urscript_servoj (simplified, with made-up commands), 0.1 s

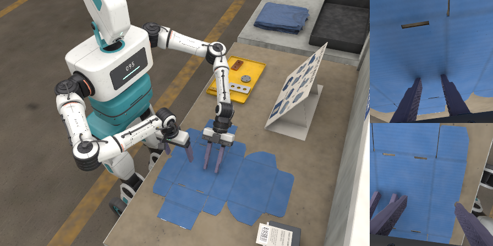R joints 86 33 -93 108 85 -78 -25, 422 -71 88, 4 14 -99, -98 -17 -6, 100. L joints 74 27 -96 79 102 -40 -37, 544 -12 20, 14 -61 -78, 98 22 0, 40. Torso joints 360. Base. Camera 1008 -686 1187, -45 52 -73, 80 60 -7
right: servoj([1.4955, 0.5766, -1.6157, 1.8890, 1.4853, -1.3599, -0.4318])
right: rq_move(56)
left: servoj([1.2964, 0.4767, -1.6788, 1.3718, 1.7719, -0.7025, -0.6436])
left: rq_move(175)
set_torso([0.360])
set_base([0.000, 0.000, 0.0000])

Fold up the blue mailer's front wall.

right: servoj([1.4511, 0.5301, -1.6916, 1.9254, 1.3826, -1.3826, -0.3012])
left: servoj([1.2790, 0.4595, -1.6890, 1.3474, 1.7677, -0.7027, -0.6509])
set_base([0.000, 0.000, 0.0001])
